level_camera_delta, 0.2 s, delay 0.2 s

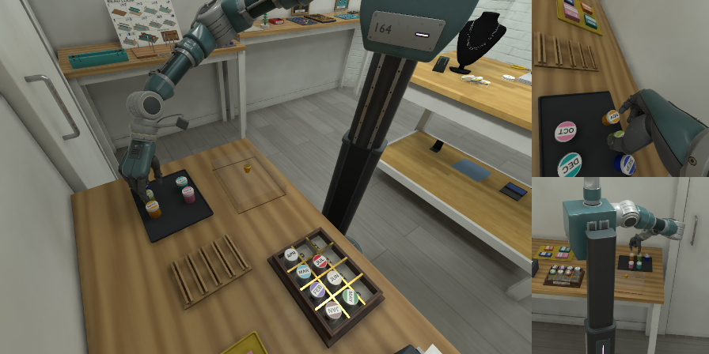R -294 503 467, 1 100 0, -18 0 -98, 32, tips 15 15 124, 15 79 125, 6 44 74, -10 41 66, -21 39 60. Base. Camera 586, 2 69 72, 100 -4 0

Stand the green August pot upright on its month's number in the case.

R466516515500500500501t500500500i500500500m500500499r500501500l500500500 B500500500
